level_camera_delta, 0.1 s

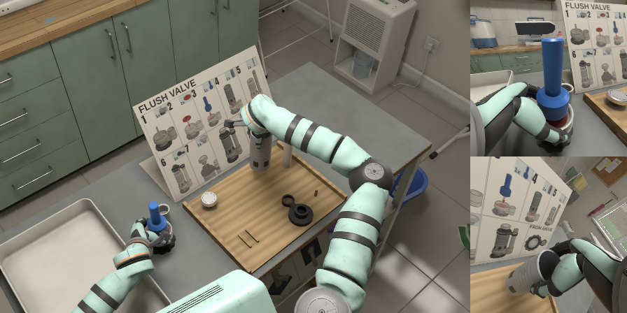R 72 956 917, 0 100 0, 26 0 97, 53, tips 13 7 105, 21 73 105, 5 73 105. L -197 1081 694, 48 73 48, 70 0 -71, 63, tips 12 -2 105, 18 -77 106, 3 -77 106. Base. Camera 1129, 0 75 66, 100 0 0

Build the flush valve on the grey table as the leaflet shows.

R494497495500498500485t502522497i498488499m500489498 L500500500500500500485t501474498i499517499m501508500 B500500500
